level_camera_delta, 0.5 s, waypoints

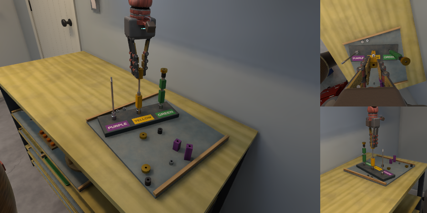R -54 276 654, 1 100 0, 87 0 49, 19. Base. Camera 496, 4 54 84, 100 -8 0

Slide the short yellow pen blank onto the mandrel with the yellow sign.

R499521500500500500494 B500500500
